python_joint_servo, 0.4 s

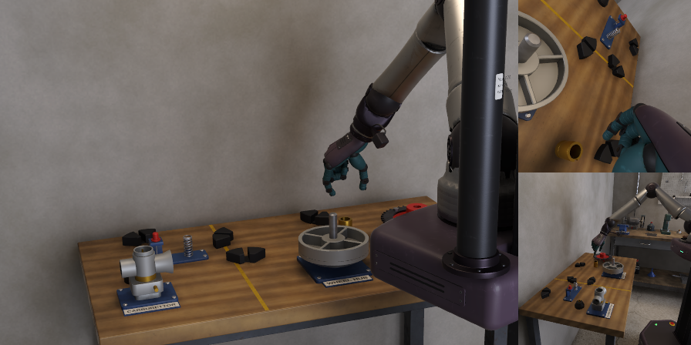R joints 40 57 22 78 15 29 -103, 636 -213 944, 15 -32 -93, 59 79 -17, 35, tips 15 13 124, 15 81 125, 6 44 74, -10 40 66, -22 39 60. Torso joints 779. Camera -779 991 1563, 79 -54 -30, -57 -82 -4
arm.servo_j([0.703, 0.990, 0.388, 1.357, 0.256, 0.512, -1.798])
arm.gripper.move(0.035)
arm.move_thumb(0.015, 0.013, 0.124)
arm.move_index(0.015, 0.081, 0.125)
arm.move_middle(0.006, 0.044, 0.074)
arm.move_ring(-0.010, 0.040, 0.066)
arm.move_little(-0.022, 0.039, 0.060)
torso.move(0.779)

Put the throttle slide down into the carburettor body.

arm.servo_j([0.865, 1.099, 0.568, 1.468, 0.365, 0.205, -1.865])
arm.move_thumb(0.015, 0.012, 0.125)
arm.move_index(0.016, 0.081, 0.125)
arm.move_little(-0.021, 0.039, 0.060)
